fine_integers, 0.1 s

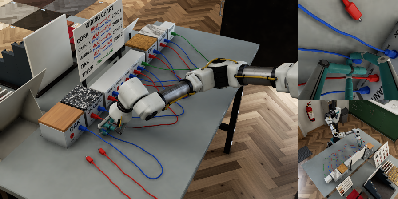R 734 -94 10, 44 -11 -89, 87 -21 45, 24, tips 0 37 173, 8 6 200, -6 6 200. Base. Camera 246 740 936, 28 -73 -62, -93 -36 0
73385,-9429,977,21549,16939,4028,2435,0,3713,17298,805,631,19991,-585,598,19983,0,0,0

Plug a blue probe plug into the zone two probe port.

73437,-9489,2287,21553,16944,4028,2665,0,3730,17221,-761,532,19447,1092,579,19378,10,-3,-1
